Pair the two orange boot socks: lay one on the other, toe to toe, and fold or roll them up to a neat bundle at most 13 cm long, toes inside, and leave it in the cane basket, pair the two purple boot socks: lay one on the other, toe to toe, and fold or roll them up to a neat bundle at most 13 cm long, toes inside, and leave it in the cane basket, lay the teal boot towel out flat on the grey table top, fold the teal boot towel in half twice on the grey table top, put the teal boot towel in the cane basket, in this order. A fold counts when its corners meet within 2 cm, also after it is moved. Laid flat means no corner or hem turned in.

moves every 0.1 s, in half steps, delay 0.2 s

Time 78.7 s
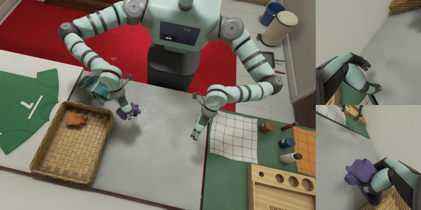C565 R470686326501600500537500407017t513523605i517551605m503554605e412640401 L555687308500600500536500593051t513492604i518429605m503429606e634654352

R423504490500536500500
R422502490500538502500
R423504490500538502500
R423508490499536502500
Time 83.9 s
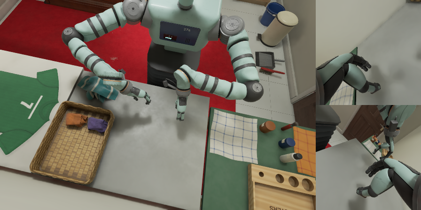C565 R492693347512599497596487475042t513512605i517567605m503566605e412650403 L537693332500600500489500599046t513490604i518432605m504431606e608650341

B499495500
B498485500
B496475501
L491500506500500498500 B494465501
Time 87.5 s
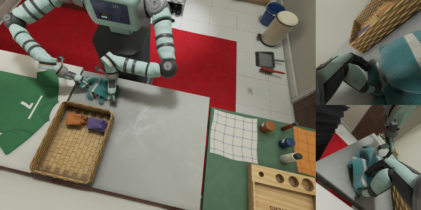C565 R406715381512599497596487475042t512512604i517567605m503566605e329663437 L451716365500600500489500599046t512490604i518432605m504431606e522667379

R500510500500500500500t501505500i500495500m500495500 Lt500495501i500505500m500505500
R500510500500500502500m500495500 L500512502i500505500m500505500
Ri500496500m500495500 L501512504i500505500m500506500
R502510500500500500500t501504500i500496500m500495500 L503512503t501495500i500505500m500506500
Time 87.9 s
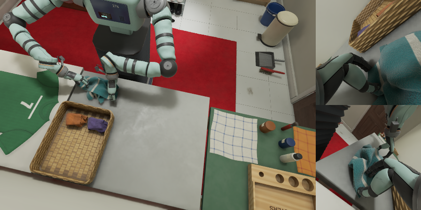C565 R405716381511599497596489475036t512514604i517563605m503563605e329663437 L451716365500600501489499599040t512488605i518436605m504435606e522667379

Ri500496500m500495500 L503512503i500505500m500506500
R500510500500500500500i500496500m500494500 L503512503t501496500i500505500m500506500
Rt500505500i500496500m500494499 L501512504t501496500i500506500m500506500
R502510500500500502500i500496500m500494499 L501512504t500496500i500506500m500506500
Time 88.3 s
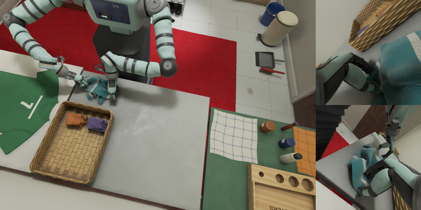C565 R405716381510599497596490474031t513515604i517559605m503557606e329663437 L451716366500600501489499599031t512485604i518442605m504442606e522667379

Rt500505500i500496500m500494500 L501512504t501496501i500506500m500506500
R500510502t500505500i500495500 Lt501496501i500506500m500506500
Rt500505500i500495500m500495500 L503512503t501495500i500506499m500506499
R500510500500500502500t501505500i500495500m500494499 L501514504t501494500i500506500m500506500
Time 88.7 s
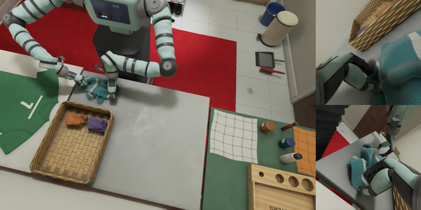C565 R405716381509600497596491474022t512518604i517554605m503552606e329662436 L451716367500600501489499599019t512482605i518450606m504450606e522667379

R500512500t501505500i500495500m500494500 L501514504t500493500i500506500m500506500
R498512500502500501500t501505500i500495500m500494500 L503514503t501499500i500505500m500505500
R496512501502500501500t501505500i500494500m500494500 L503514503i500507499m500506500
R498512500501500504500t500505500i501494500m500500499 L501514504i500506499m500506500
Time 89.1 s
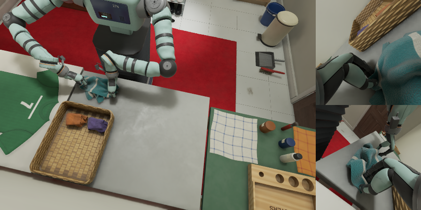C565 R405716381508600498596492474013t512523604i517549606m503547606e329662436 L451716367500600501489499599010t513479605i518455606m504457606e522667379

Rt500505500i501493499 L501514504t500501500i500506498
R496512501t500505500i500496499 L501514506t501489498i499506497m500503497
Rt500506500i500499499 L499514506t502480495i498511495m500505496
R496510501501500504500t500506500 L499510506t502474492i498514493m501507495
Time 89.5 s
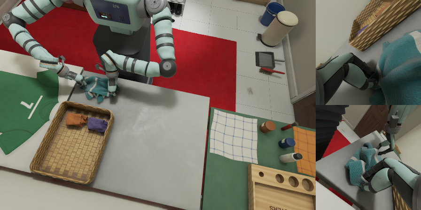C565 R406716381507600498596493474007t513527605i518546606m503547605e329662436 L451716368500600500489500599005t513477604i518460605m503461606e522668379

R496496501501500506500t500507499 L501496504i498515493
R498478500t500507499 L502478501t503476491i498516492m502509495
R500452502501500506500t500507499 L502452501t503476491i498517492m502510495
R501436504501500506500 L501436504t503475490m502511494
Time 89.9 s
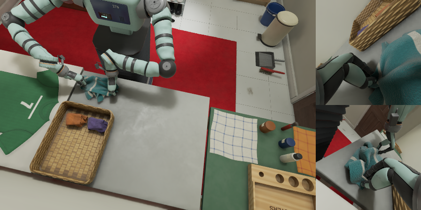C565 R405712381504600499597496474004t513531605i518547606m503548605e329660435 L451712368500600500489500599002t512474604i518460605m502459606e521666378

R503442503501500506500 L501442504i497517491
R502458501t501511496i499491497m500497499 L500456502t503474490m503511494
R502478501t502520491i499485494m500493497 L500478500
Rt503526487i498481492m501491496 Li497517491
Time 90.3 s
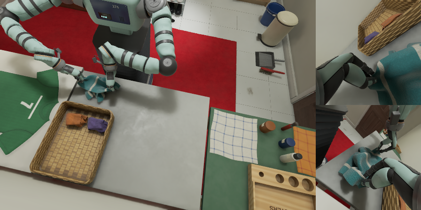C565 R405701381500600499597499474002t513533605i518548606m503548605e328652433 L451700369500600500489500599002t512474604i518460605m503459606e521656375

R500502502 Lt503474490
Ri497483492
hold
hold
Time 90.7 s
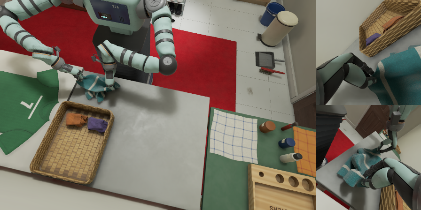C565 R405700381501600499597499474001t513533605i519546606m504547605e328651433 L451700368500600500489500599002t512474604i518460605m502459606e520656375

L502502501e503510503
Le505510503
hold
hold
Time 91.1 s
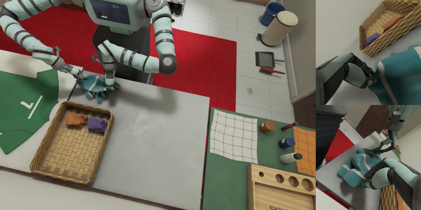C565 R405700381501600499597499474001t512533605i516546606m504547605e328651433 L451700368500600500489500599002t512474604i518460605m502459606e521657375

R500478502500500502500 L502480501
R502452501 L502454501
R510428500500504500500 L505428495498506500500
R518412500500512498500 L509412486496512501500
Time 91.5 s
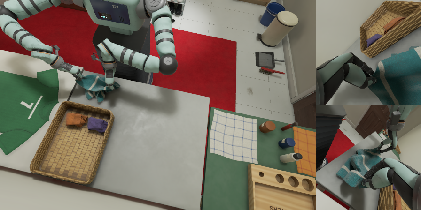C565 R405693381500600500596500474001t512533605i516546606m504547605e327648432 L451693368500600500490500599002t512474604i518460605m502459606e521652374

R529408499500518498500 L514408474494518501500e533464502
R537410499500522498500 L519410467492522502500e543484508
R541410500499526496500 L524412461490526502500e546492512
R543412500497526497500 L523412459490526502500e540496511
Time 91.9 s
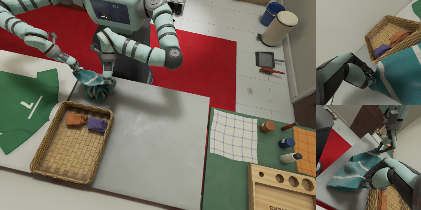C565 R411675380501600499593499462001t512533605i516546606m504547605e329637429 L453675363499600496502504600002t513474604i518460605m502459606e527643374

R543414500497528497500 L521414460490526502500
R543414500497528495500 L521412458490528502500
R543412500497528495500 L523412458490528500500
R543412500497528495500 L523414459490528500500e509502504
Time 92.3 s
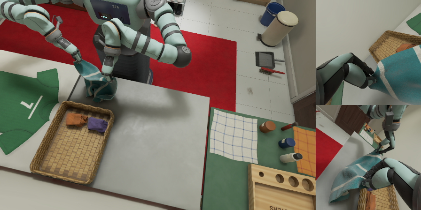C565 R421652380504600496581494442001t511533605i516546606m504547605e333624425 L459652352495599489525512596002t513474604i518460605m502459606e535642376

R543412500497528497500 L523414459490528502500
R541416500499526496500 L521416460488526503500
R535430500499522496500 L517430467490522502500
R525448500497516497500 L511450479494516501500
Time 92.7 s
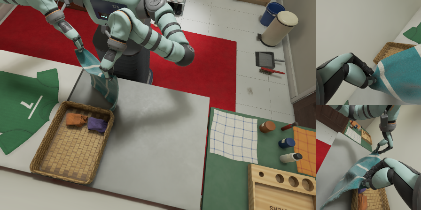C565 R430633379505600494567492426001t511533605i516546606m504547605e342609421 L463633342491598484544519588002t513474604i518460605m502460606e536640377

R513474501498510499500 L506474490496508499500
hold
L499500502498500500500
hold
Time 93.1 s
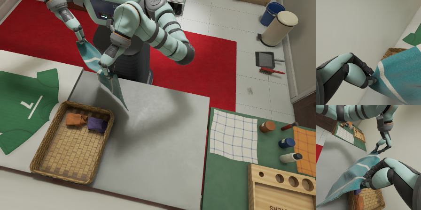C565 R433628379506600492562491422001t511533605i516546606m504547605e346603420 L464628340490598482549520585002t514474604i518460605m502460606e536639377

R501500504
hold
B501503500
L500502502 B502511500
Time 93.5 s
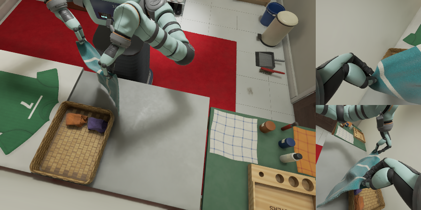C565 R433628379506600492563490423001t511533605i516546606m504547605e346603420 L464628340489598482548521585002t514474604i518460605m502460606e536639377

Le493506498 B504522500
R510502498500500500500 B507533500
B509542500
B511550500
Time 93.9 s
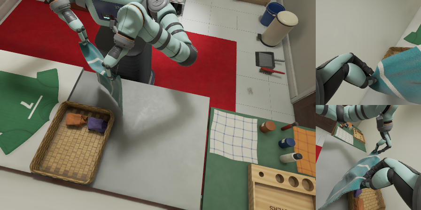C565 R443628375507599492563490423001t511533605i516546606m504547605e354603416 L474628336490598482548521585002t514474604i518460605m502460606e544640373

B512556500
B512560500
R508504500 B513563500
B514564500
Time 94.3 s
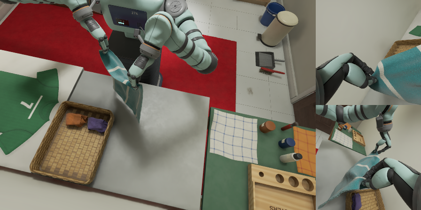C565 R466628364507599492562490423001t511533605i516546606m504547605e377603407 L498628325490598482549521585002t514474604i518460605m502460606e567640364

B513563500
B512559500
B511552500
B510545500
